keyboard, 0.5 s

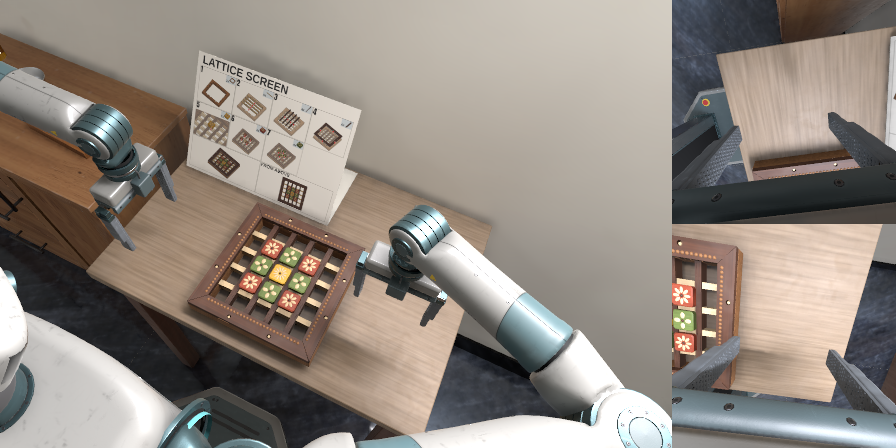R 152 802 335, 0 100 0, 91 0 -42, 128. L -350 801 514, 0 100 0, 42 0 91, 128. Base. Camera 940, 5 84 54, 100 -5 0

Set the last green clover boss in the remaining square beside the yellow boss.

R> a2 w1
